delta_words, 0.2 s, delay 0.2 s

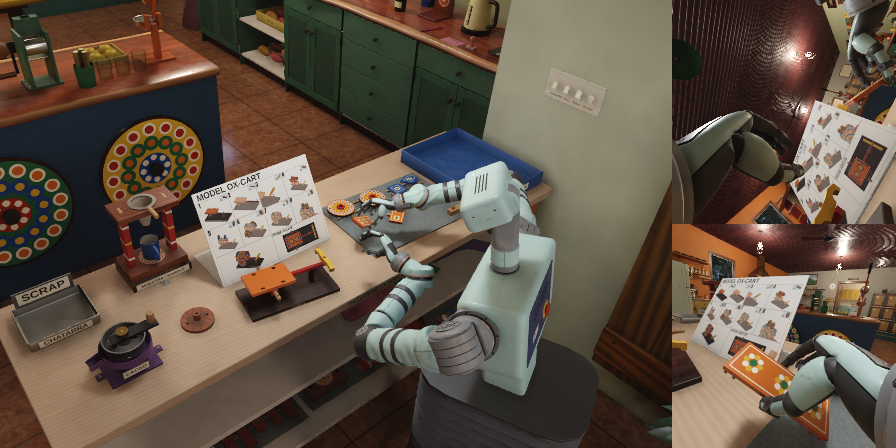R 145 1192 1614, -60 68 -43, -76 -29 59, 29, tips 13 11 104, 13 67 105, 5 37 54. L 135 1137 1415, -83 39 40, 16 85 -50, 23, tips 13 -22 105, 18 -57 106, 3 -58 105. Base. Camera 2088, 2 60 80, 100 -4 0

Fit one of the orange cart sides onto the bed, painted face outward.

R left 26 up 12 near 51 tipnear 10 cw 13 close 15t501507499i501492499m500499501 L right 23 down 16 away 18 tipnear 1 ccw 2 tipleft 8 open 1t500500500i500500500 B500500500
